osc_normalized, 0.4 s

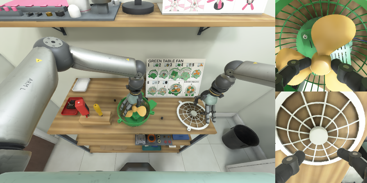R 491 -399 94, -8 14 -99, -96 -28 3, 50, tips 0 -35 145, 23 103 129, 0 33 147, -23 100 131. L 497 23 99, -4 7 -100, 48 -87 -8, 29, tips 0 24 144, 23 -78 145, 0 -23 146, -23 -78 145. Base. Head 0 50. Camera 133 -2 697, 64 0 -77, 0 -100 0

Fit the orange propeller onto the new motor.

[0.000, 0.000, 0.000, 0.000, 0.000, 0.000, 0.21, 0.000, 0.000, 0.000, 0.000, 0.000, 0.000, 0.000, 0.000, 0.000, 0.000, 0.000, 0.000, -0.002, 0.002, -0.060, 0.000, 0.000, 0.000, 0.77, 0.000, 0.000, 0.000, 0.000, 0.000, 0.000, 0.000, 0.000, 0.000, 0.000, 0.000, 0.000, 0.000, 0.000, 0.000, 0.000, 0.000]
